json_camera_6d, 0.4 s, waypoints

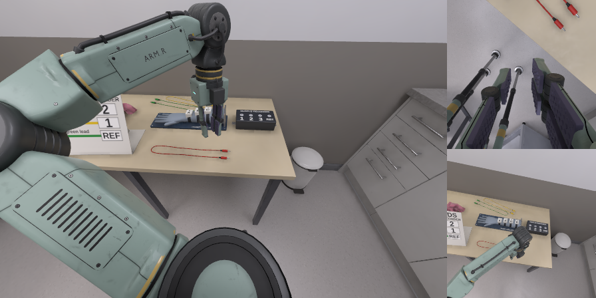R -40 -60 459, -4 75 66, 82 -35 45, 26. Base. Camera 532, 0 -68 -73
{"arm": {"position": [-0.040, -0.060, 0.459], "rotation": [-0.570, -0.557, 0.604, 0.821, -0.352, 0.450], "gripper": 0.026}, "base": [0.000, 0.000, 0.000]}

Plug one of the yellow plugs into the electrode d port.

{"arm": {"position": [0.049, -0.092, 0.549], "rotation": [-0.750, -0.396, 0.529, 0.659, -0.388, 0.644], "gripper": 0.026}, "base": [0.000, 0.000, 0.000]}
